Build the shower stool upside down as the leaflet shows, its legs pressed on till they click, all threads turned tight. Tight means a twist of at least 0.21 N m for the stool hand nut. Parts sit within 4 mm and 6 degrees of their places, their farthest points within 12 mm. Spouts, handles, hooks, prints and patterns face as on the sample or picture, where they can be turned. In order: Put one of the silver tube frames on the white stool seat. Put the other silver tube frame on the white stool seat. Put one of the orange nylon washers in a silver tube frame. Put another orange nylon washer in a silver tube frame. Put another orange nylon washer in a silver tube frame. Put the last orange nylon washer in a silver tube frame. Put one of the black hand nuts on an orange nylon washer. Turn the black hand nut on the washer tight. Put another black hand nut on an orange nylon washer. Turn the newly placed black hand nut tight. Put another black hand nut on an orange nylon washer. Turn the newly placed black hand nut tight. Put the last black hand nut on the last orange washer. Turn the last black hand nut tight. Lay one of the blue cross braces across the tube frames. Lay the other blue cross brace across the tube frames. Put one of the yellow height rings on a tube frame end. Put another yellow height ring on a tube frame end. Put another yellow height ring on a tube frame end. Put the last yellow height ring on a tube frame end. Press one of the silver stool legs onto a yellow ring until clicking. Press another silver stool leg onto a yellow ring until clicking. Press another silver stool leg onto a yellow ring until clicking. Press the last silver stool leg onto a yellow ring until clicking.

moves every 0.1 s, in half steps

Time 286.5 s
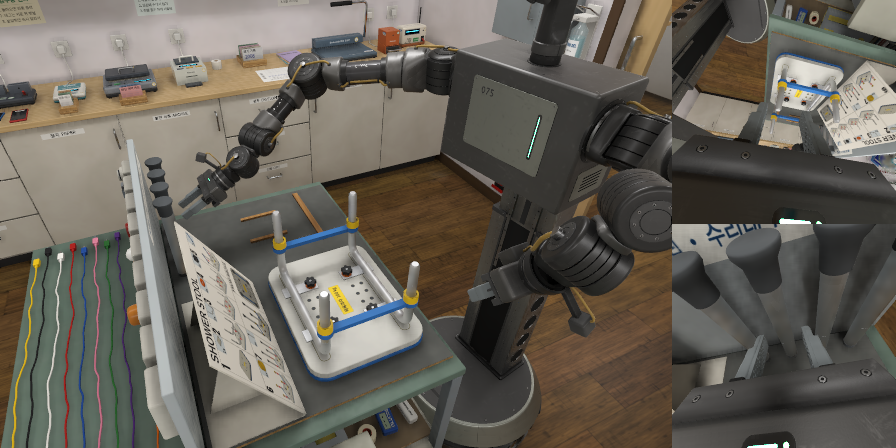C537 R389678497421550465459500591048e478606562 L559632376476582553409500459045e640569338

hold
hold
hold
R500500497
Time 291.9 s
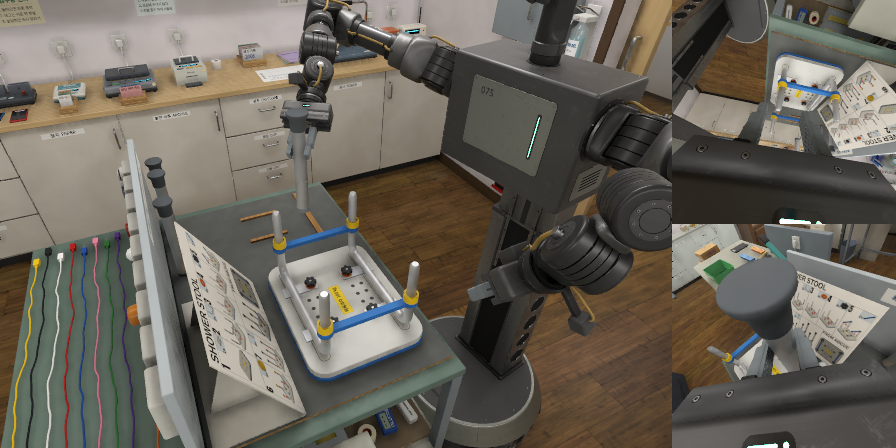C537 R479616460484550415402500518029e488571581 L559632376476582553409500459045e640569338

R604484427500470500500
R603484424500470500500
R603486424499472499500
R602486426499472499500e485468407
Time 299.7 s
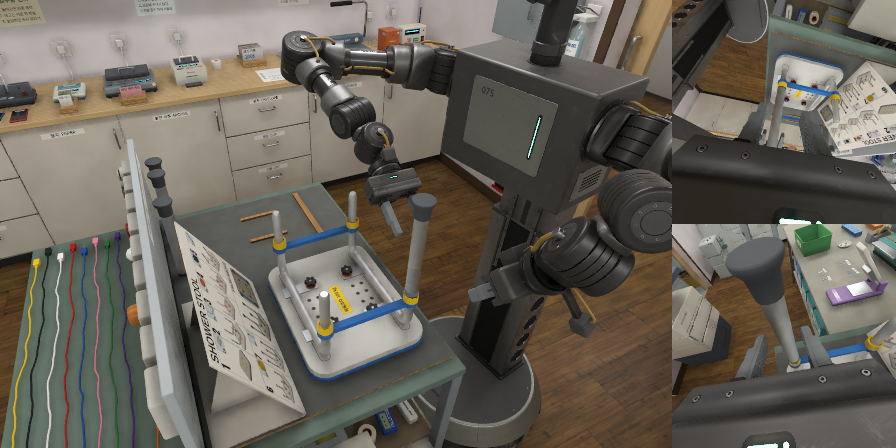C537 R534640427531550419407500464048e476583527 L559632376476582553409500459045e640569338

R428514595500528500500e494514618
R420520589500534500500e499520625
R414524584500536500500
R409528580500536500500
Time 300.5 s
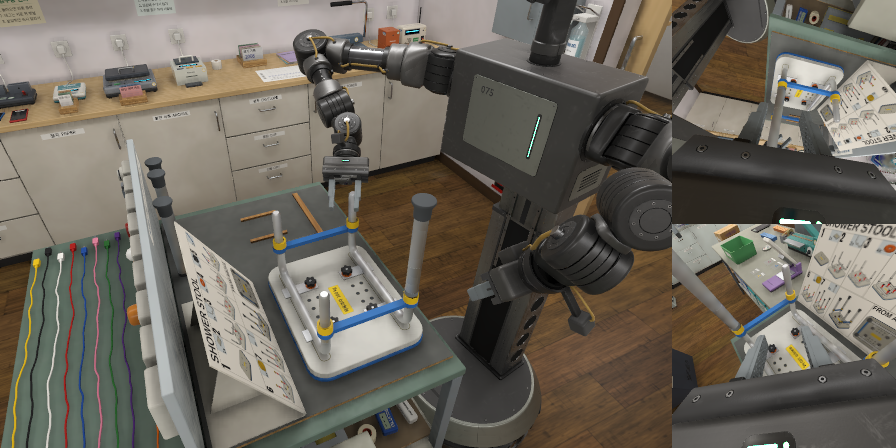C537 R499650459491550414401500510048e481594573 L559632376476582553409500459045e640569338

R398536563501536501500
R393536559500536500500
R390536553500536500500
R387536548500536500500e514508524
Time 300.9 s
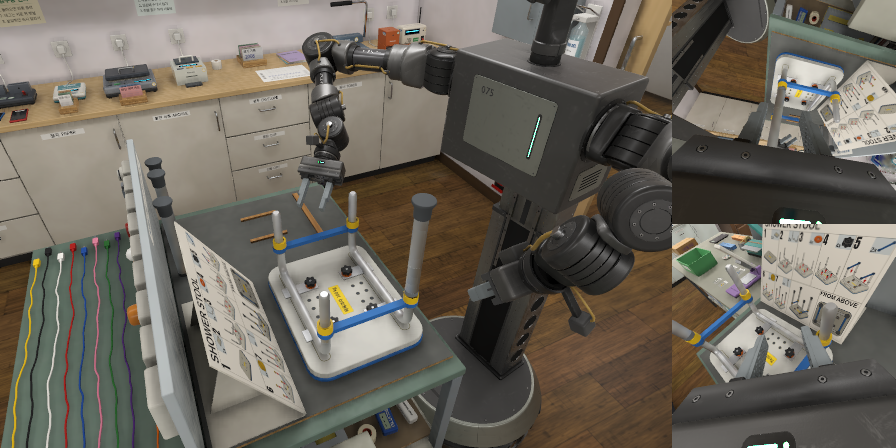C537 R478657471471550419406500534048e487599586 L559632376476582553409500459045e640569338

R384536542500536500500
R382536535500536500500
R381534531500536500500
R379534524500536500500
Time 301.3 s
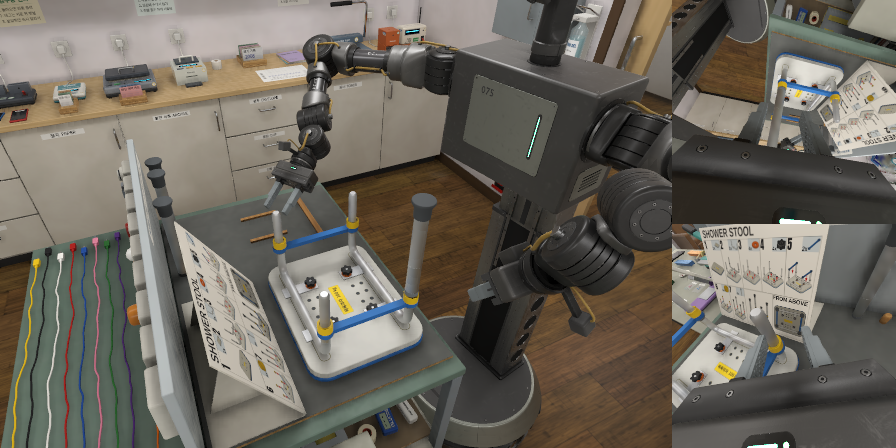C537 R455665478452550428417500556048e487600587 L559632376476582553409500459045e640569338

R379534518501536501500
R380534511501536501500
R379534510500538500500e472508442
R381532507500536500500
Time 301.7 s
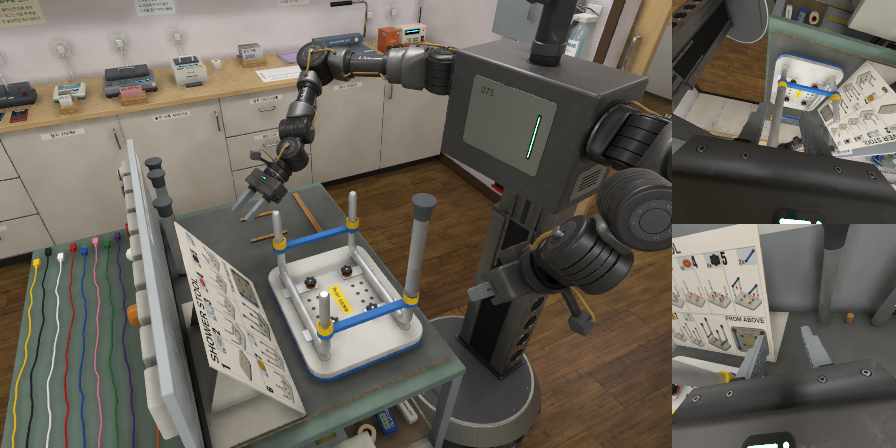C537 R431672481436550442433500574048e483603578 L559632376476582552409500459045e640569338

R380528506500536500500
R380528503500536500500
R383526500500536500500
R392522492501532501500
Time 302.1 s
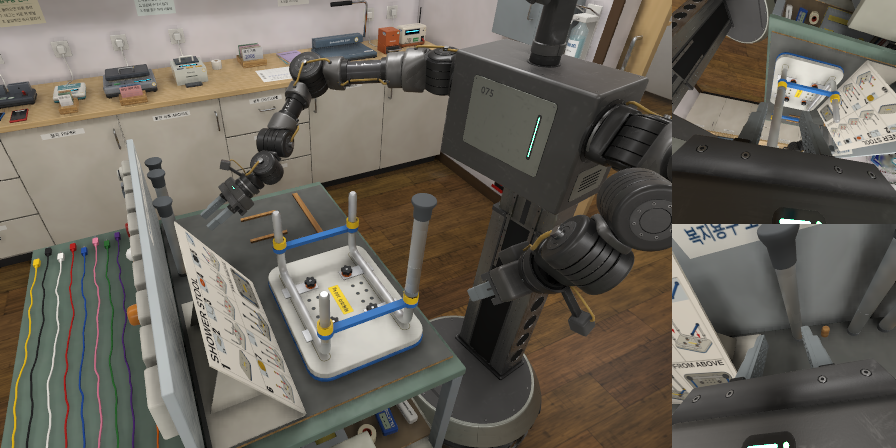C537 R407677482424550459452500588048e479607565 L559632376476582552409500459045e640569338

R415512486501522501500
R443506482500512500500
R473500488
hold
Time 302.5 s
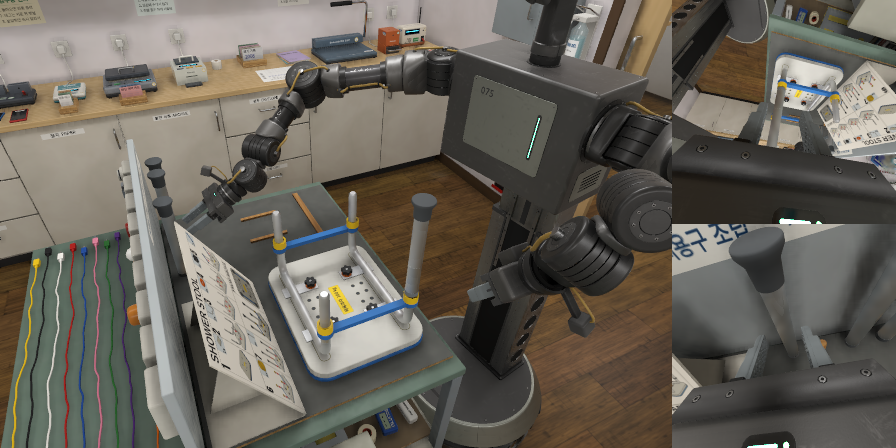C537 R397678479421550465459500591048e477610554 L559632376476582553409500459045e640569338

hold
hold
hold
hold
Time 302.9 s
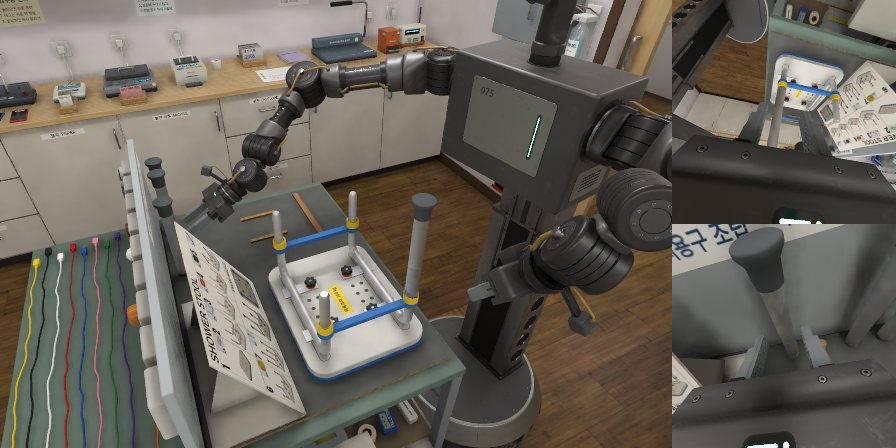C537 R397678479421550465459500591048e477610554 L559632376476582553409500459045e640569338

hold
R500500497
hold
hold
hold
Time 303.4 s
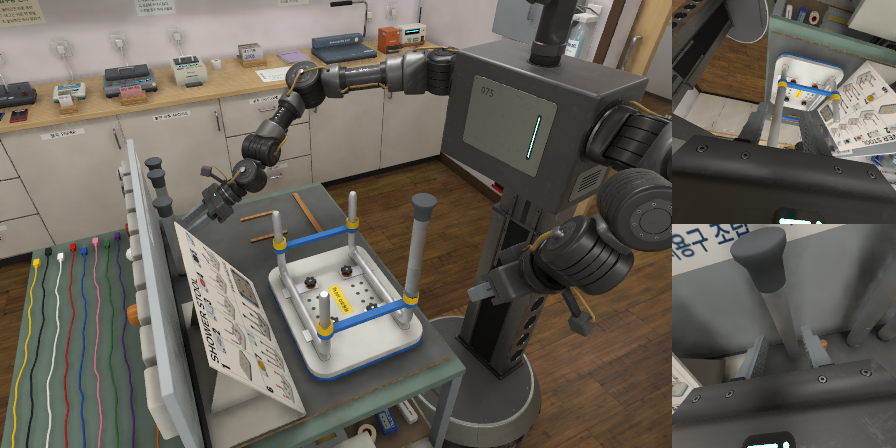C537 R397678479421550465459500591048e477610553 L559632376476582553409500459045e640569338

R483500492
R465498484
R455498478
R457500479
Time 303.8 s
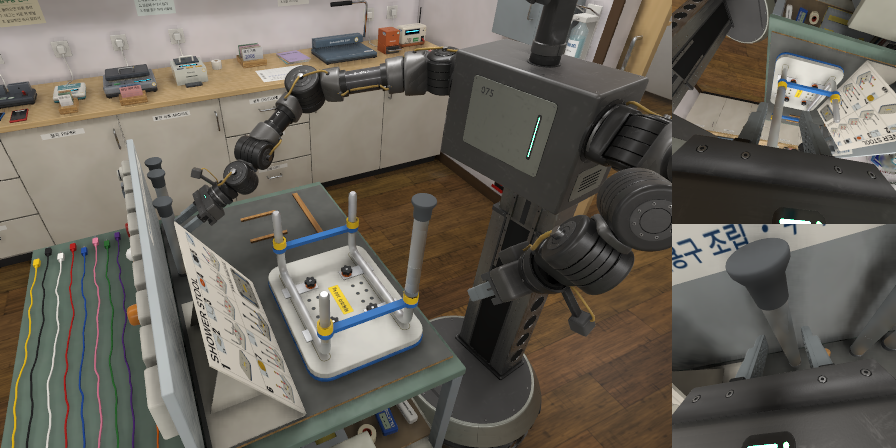C537 R390678476421550464459500591048e476611548 L559632376476582553409500459045e640569338

R461500480
R465498484
R478498491
hold
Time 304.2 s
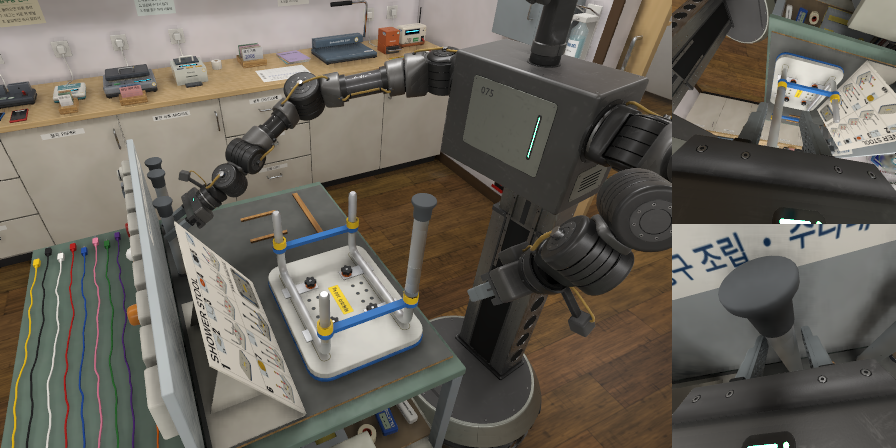C537 R384678473421550465459500591048e476613541 L559632376476582553409500459045e640569338

hold
R500500500500502500460
R500500500500502500460
R500500500500500500460
hold
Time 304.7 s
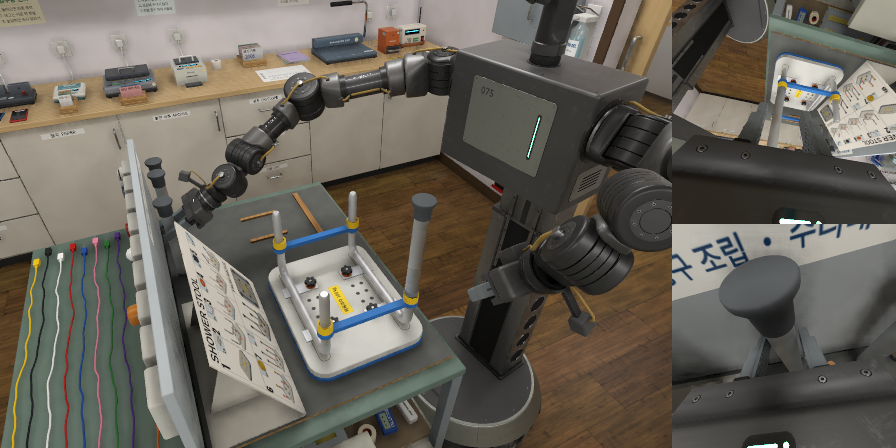C537 R384678473421550465460500592033e476613540 L559632376476582553409500459045e640569338

R500500500500500500467
hold
hold
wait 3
R500474500
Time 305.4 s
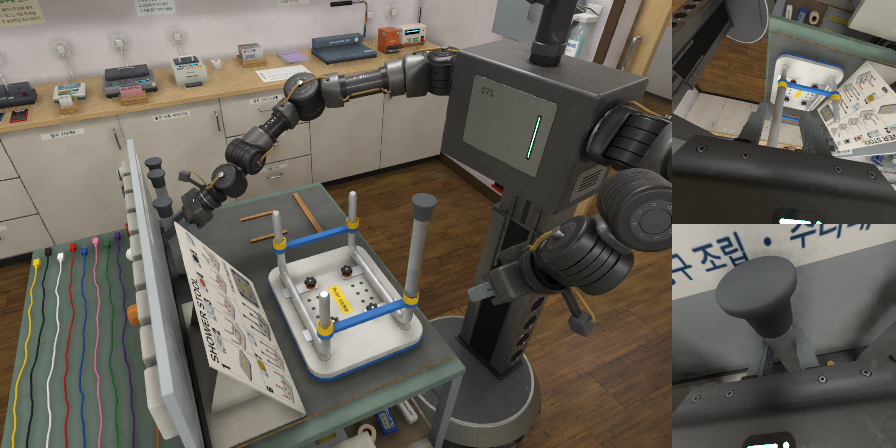C537 R384678473421550465460500592029e476613540 L559632376476582553409500459045e640569338

R501446501e493460516
R507418498500498500500e492442526
R518408495500494500500e494440533
R538402489500492500500e497436547
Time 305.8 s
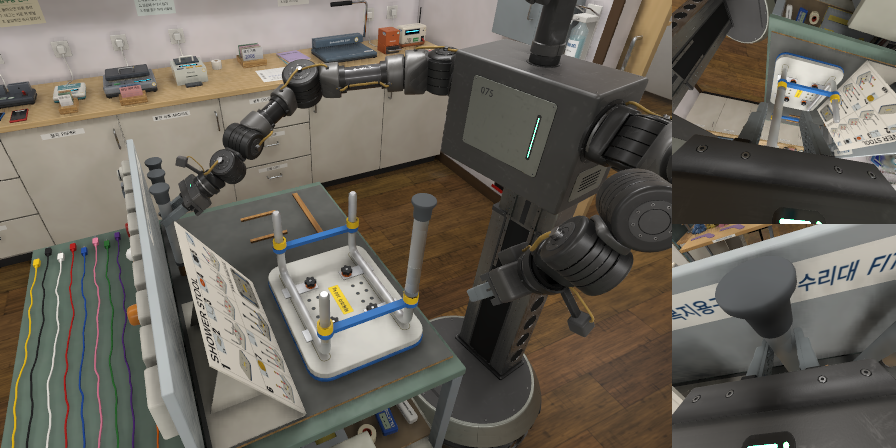C537 R386666473421550464458500591029e475604545 L559632376477582553409500459045e640570338

R556398484500490500500e500436550
R569400479500488500500e503438547
R576402478500486500500e506438541
R581406472500486500500
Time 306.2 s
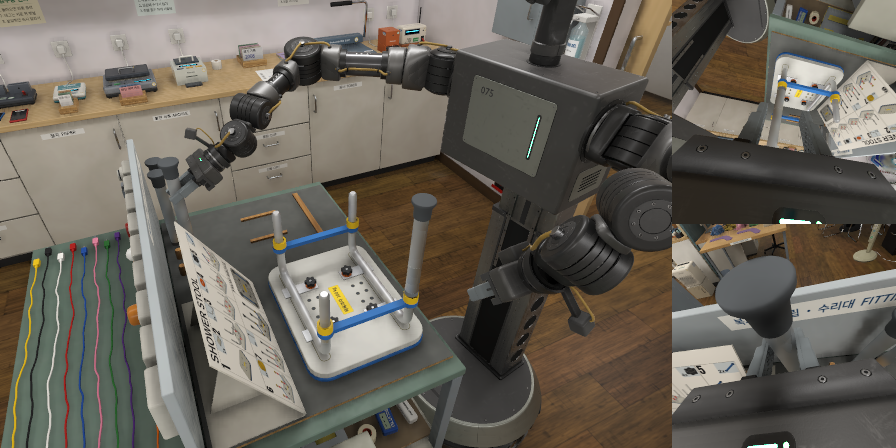C537 R398646469424550458451500587029e476591554 L559632376476582553409500459045e640569338

R587414466500488500500
R589422454500488500500
R591430446500488500500
R591442437501488499500
